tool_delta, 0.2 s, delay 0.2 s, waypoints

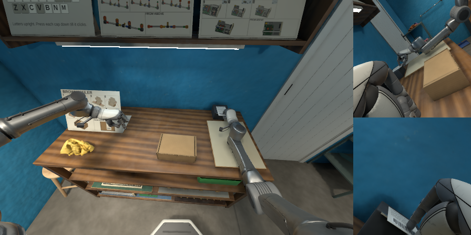R 365 605 673, 6 69 72, 6 -72 69, 2, tips 16 36 134, 17 63 135, 7 47 80, -11 43 72. L -303 514 460, 34 94 5, -93 34 -14, 0, tips 22 -47 87, 19 -51 134, 7 -47 81, -11 -43 72. Base. Head 1 43. Camera 1505, 0 69 73, 100 0 0

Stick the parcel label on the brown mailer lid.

R500500500500500500498t501504500i501495500m499500501r501500500 L500500500500500499500t500500500i500499501m500500500r500500500 B500500500 E500500
